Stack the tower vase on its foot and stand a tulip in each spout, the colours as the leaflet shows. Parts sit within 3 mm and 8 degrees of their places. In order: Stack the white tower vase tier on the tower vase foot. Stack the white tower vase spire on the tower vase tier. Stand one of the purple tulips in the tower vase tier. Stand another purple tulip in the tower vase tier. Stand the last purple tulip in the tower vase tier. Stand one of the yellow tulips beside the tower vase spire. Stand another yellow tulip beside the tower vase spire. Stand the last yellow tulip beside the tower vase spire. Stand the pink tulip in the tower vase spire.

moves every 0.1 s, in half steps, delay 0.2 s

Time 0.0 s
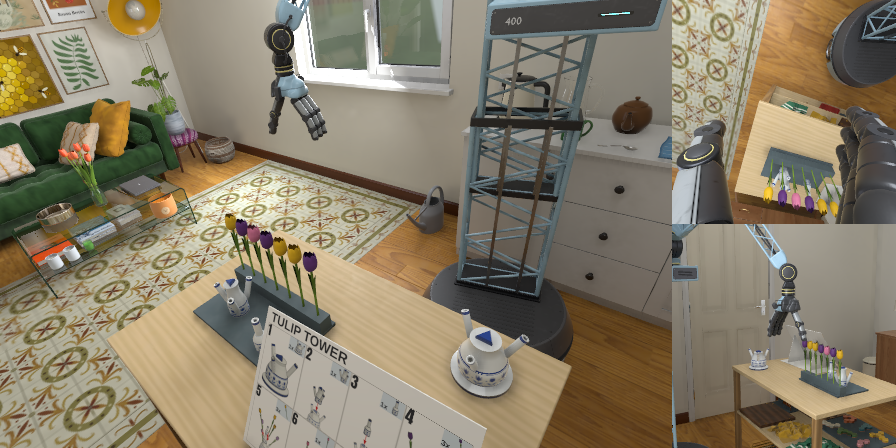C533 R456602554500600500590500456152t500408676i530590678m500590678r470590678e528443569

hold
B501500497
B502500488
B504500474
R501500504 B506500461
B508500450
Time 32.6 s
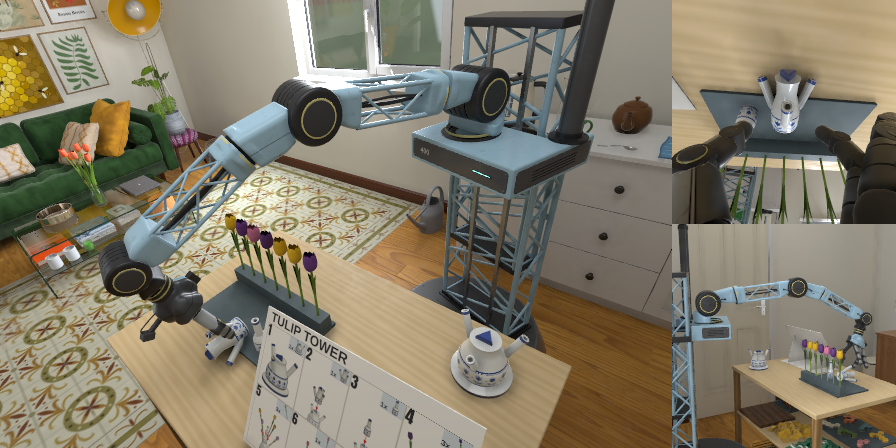C533 R406668409526591531424500565085t500445676i530621661m500553678r470624657e480556439

R507532511500502500500t500505500m500495500
R511552518t500508500m500492500
R512560521t500511500m500490500
R514558521t500512500m500489500
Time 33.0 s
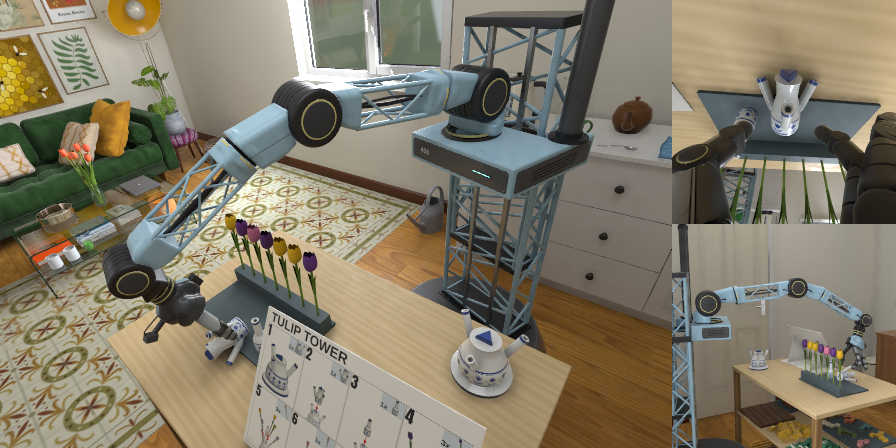C533 R407673410526591531424500565079t500447676i530620661m500550678r470624657e479557439

R512546516t500512500m500488500
R509532511t500512500m500488500
R506522508t500503499i500504496m500495499r500499501
R503510503t500508498i500502498m500486497r500496504
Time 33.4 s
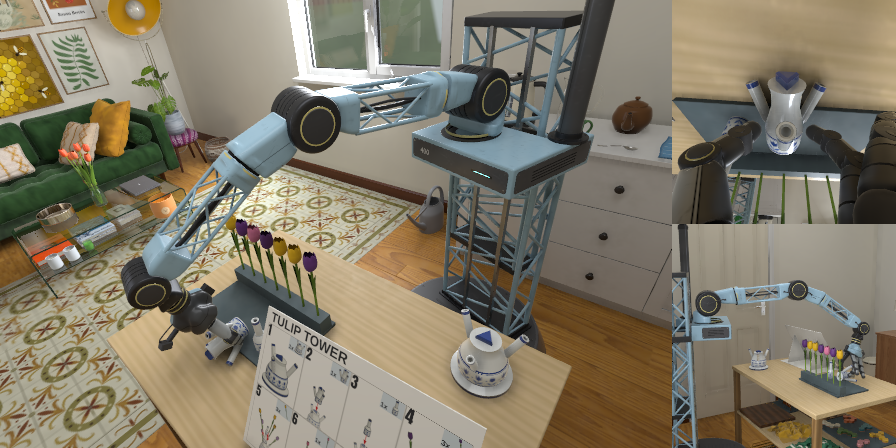C533 R410684414527591531424500565053t500460676i530620661m500537678r470624657e478560439

R503506503t500515496i500498501m500475493r500493506
Rt500519495i500495504m500470490r500492506
Rt500518495i500495504m500470490r500492506
Rt500519495i500496503m500468490r500492506
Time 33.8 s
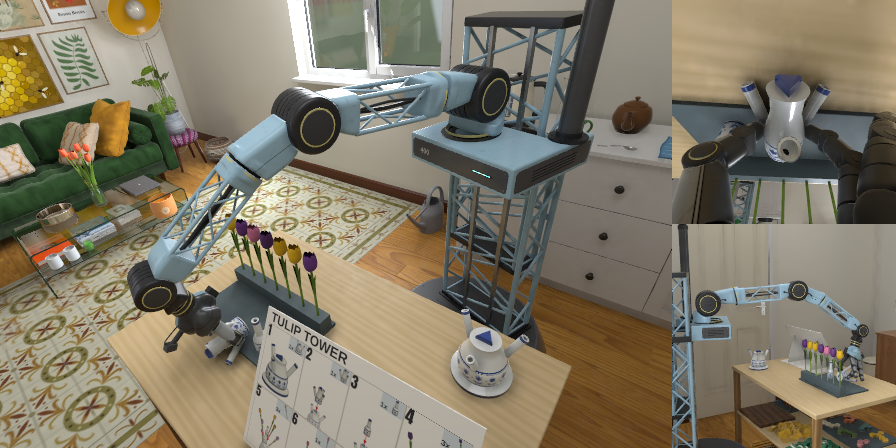C533 R410685415526591531424500565050t500463675i530615665m500536678r470619661e478560439

Ri500497502r500492505
Ri500497502r500492505
Rr500492505
Ri500498501r500492505
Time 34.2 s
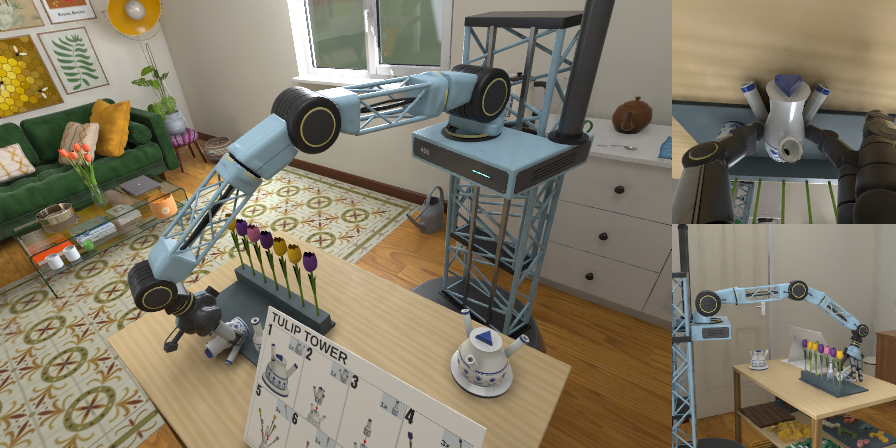C533 R410685415526591531424499565050t500463675i530609669m500536678r470609668e479560439

Rr500492505
R502500501i500498501r500493504
R502484501i500496502
R502464501499500497500
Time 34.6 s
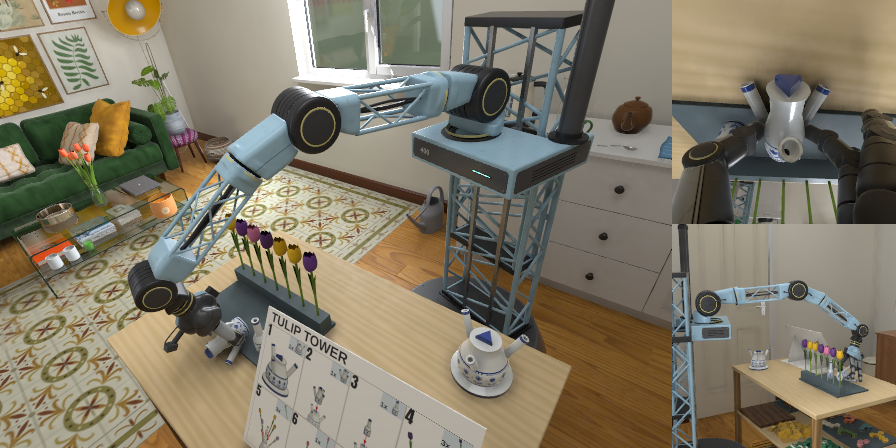C533 R410685415526591531424499565049t500463675i530607671m500536678r470600674e479560439

R499432497494492498500i500496502
R499408496487482500500i500496502
R507394490483476501500e515384526
R518392485481472500500i500496502e522380530
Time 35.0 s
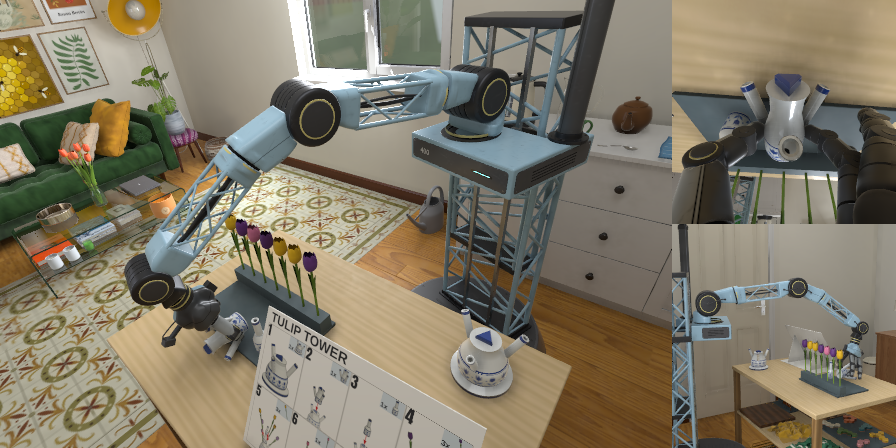C533 R410676415526592530422502562049t500463675i530602673m500536678r470597676e480548441

R527396481481470500500e529382528
R536400480482468503500e535384528
R545406479482468503500i500498501
R548410480482468503500
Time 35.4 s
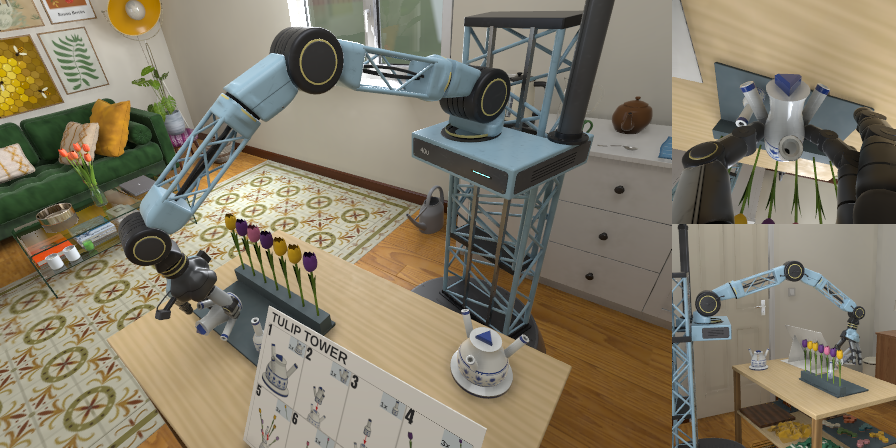C533 R414655411519596522411508544049t500463675i530598675m500536678r470597676e486523447

R548412480484468503500
R548414480484468503500
R550418480484468503500
R550420480486468506500
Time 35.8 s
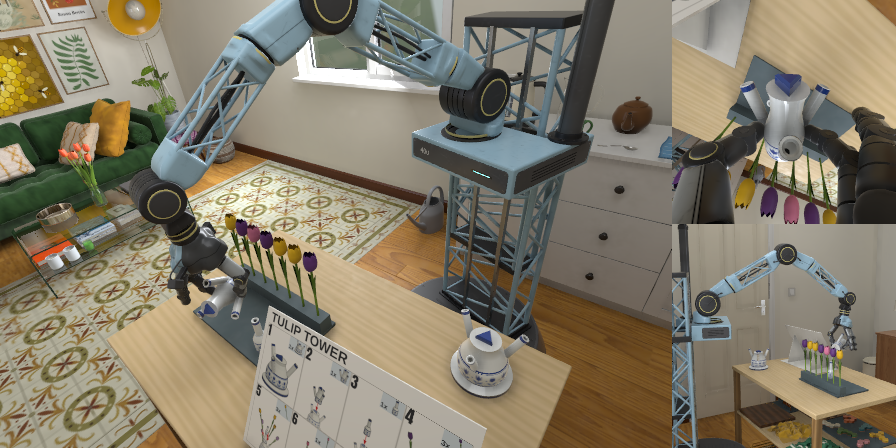C533 R424637407511598514402509520049t500463675i530597676m500536678r470597676e496502454

R548420480486468506500
R547422479487470506500
R537432482490474505500
R527446488492478504500
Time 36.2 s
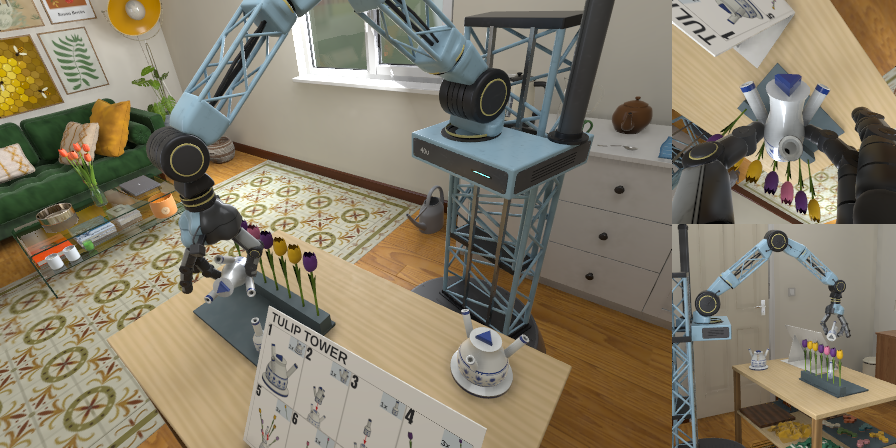C533 R434621402505600505400505496049t500463675i530597676m500536678r470597676e507486461

R518464491495486503500
R509478497496492501500
R505488497
R502494501498498499500
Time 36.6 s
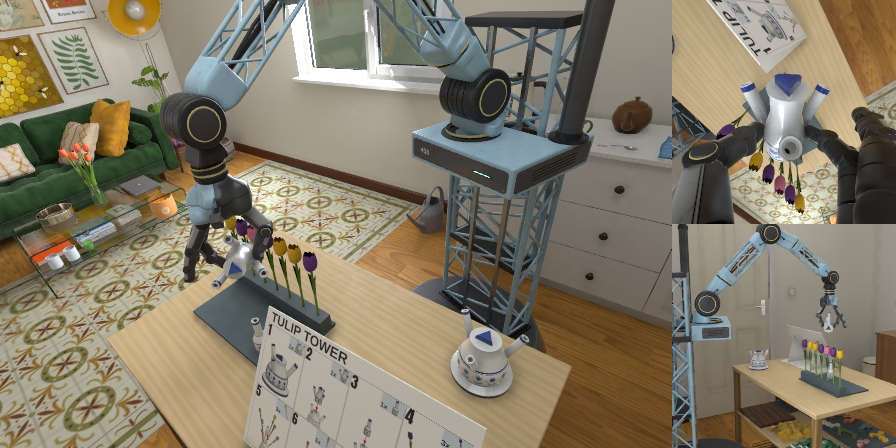C533 R439611399501600501402501482049t500463675i530597676m500536678r470597676e512480465

R500498500
R500498500500500500500
hold
B492500500
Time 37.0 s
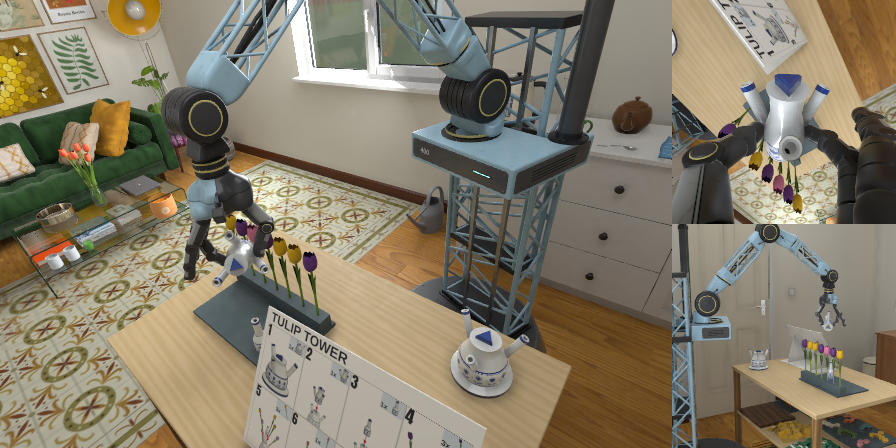C533 R440610399501600500402501481049t500463675i530597676m500536678r470597676e512480465

B477500500
B461500500
B450500500
B444500500
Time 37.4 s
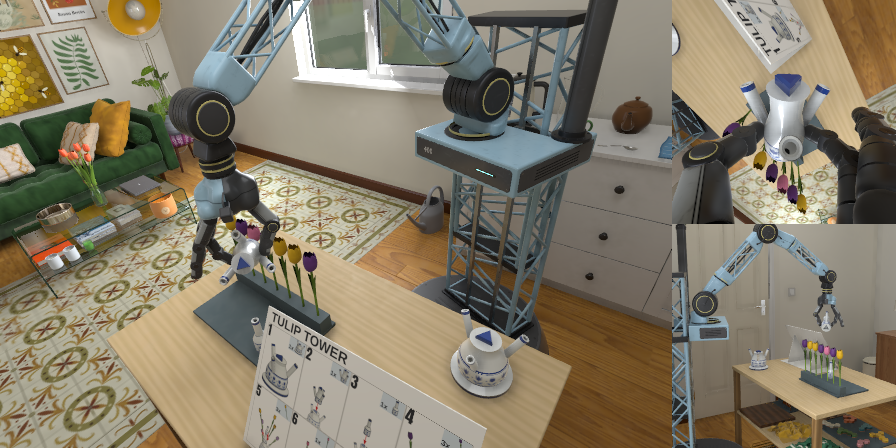C533 R447610403501600500402501481049t500463675i530597676m500536678r470597676e520480469

B445500500
B452500500
B465500500
B481500500
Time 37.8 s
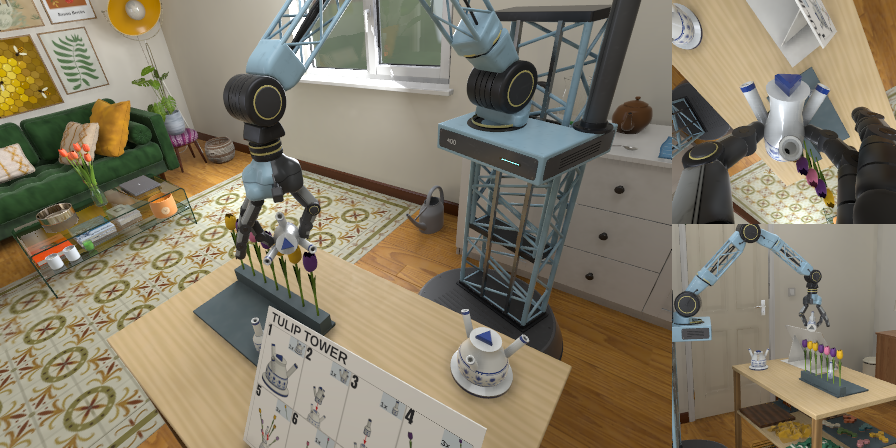C533 R466610415501600500402500481049t500463675i530597676m500536678r470597676e539480480

hold
hold
hold
hold
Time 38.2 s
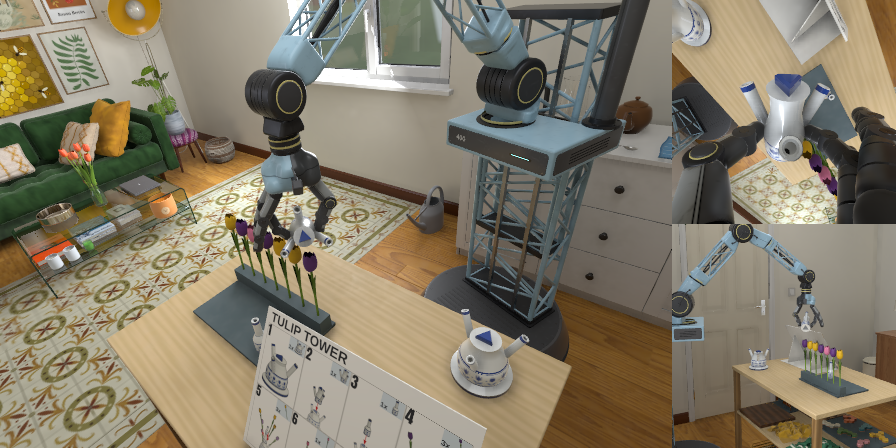C533 R470610417501600500402501481049t500463675i530597676m500536678r470597676e543480483

R514502496499496496500
R529510488497490491500
R548516482495484484500
R564518478492478479500
